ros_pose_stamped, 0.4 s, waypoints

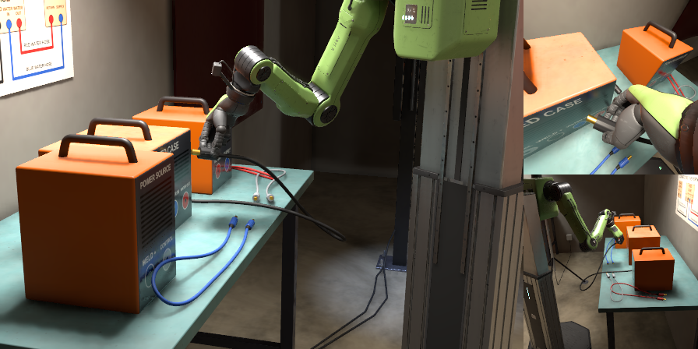R 432 -323 178, 43 19 -88, -24 -92 -31, 20, tips 13 28 124, 25 63 125, 7 63 125, -10 43 55. Base. Camera 1431 1018 588, -63 -73 -27, -76 65 1
pose: {position: {x: 0.4324, y: -0.3234, z: 0.1783}, orientation: {x: -0.959, y: 0.151, z: -0.203, w: 0.129}}
gripper: {position: 0.0199}
thumb: {thumb_x: 0.0132, thumb_y: 0.0282, thumb_z: 0.1240}
index: {index_x: 0.0252, index_y: 0.0627, index_z: 0.1250}
middle: {middle_x: 0.0072, middle_y: 0.0635, middle_z: 0.1250}
ring: {ring_x: -0.0101, ring_y: 0.0429, ring_z: 0.0553}
base: {forward: 0.0000, left: 0.0000, turn_left: 0.000}

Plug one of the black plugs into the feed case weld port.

pose: {position: {x: 0.5113, y: -0.2617, z: 0.1726}, orientation: {x: -0.929, y: 0.183, z: -0.228, w: 0.227}}
gripper: {position: 0.0052}
thumb: {thumb_x: 0.0222, thumb_y: 0.0652, thumb_z: 0.1080}
index: {index_x: 0.0208, index_y: 0.0423, index_z: 0.1166}
middle: {middle_x: 0.0054, middle_y: 0.0451, middle_z: 0.1159}
base: {forward: 0.0000, left: 0.0000, turn_left: -0.001}
